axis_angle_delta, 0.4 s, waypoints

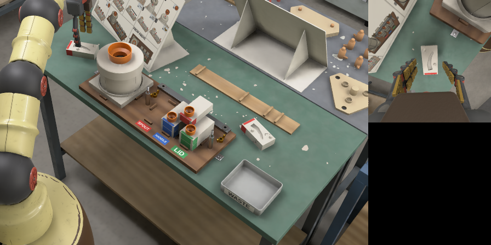R 602 605 67, 0 -1 -100, -80 -61 0, 76. Camera -153 -745 1316, 46 47 -75, 76 -65 6

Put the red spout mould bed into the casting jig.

position: -0.2 0.4 -0.4; rotation: 0.48 -0.09 0.87 0.8
